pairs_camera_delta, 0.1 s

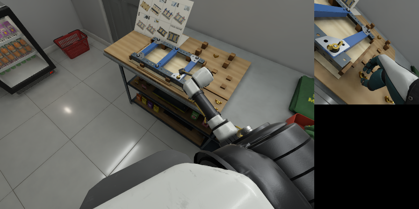R 233 -96 835, 1 53 84, 46 -75 47, 21, tips 15 29 124, 23 65 125, 6 64 125, -9 40 66, -21 39 59. Base. Head -26 57. Camera 709, 0 -54 -84

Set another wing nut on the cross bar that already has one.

position x=+0 y=+8 z=+12 rotation rx=+0.1 ry=+0.0 rz=+0.0 grip=+1 thumb thumb_x=+0 thumb_y=+0 thumb_z=+0 index index_x=+0 index_y=-1 index_z=+1 middle middle_x=+0 middle_y=+0 middle_z=+0 ring ring_x=+0 ring_y=+0 ring_z=+0 little little_x=+0 little_y=+0 little_z=+0 | base forward=+0 left=+0 turn_left=+0.0
